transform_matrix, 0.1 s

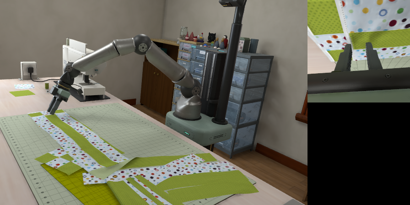R 729 -238 30, 47 3 -88, -6 100 0, 25. Camera 1086 1019 497, -59 -75 -29, -80 59 10
matrix: -0.881 -0.060 0.470 0.729 -0.053 0.998 0.027 -0.238 -0.470 -0.001 -0.882 0.030; gripper: 0.025

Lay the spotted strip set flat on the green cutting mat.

matrix: -0.880 -0.059 0.471 0.729 -0.053 0.998 0.027 -0.238 -0.471 -0.002 -0.882 0.025
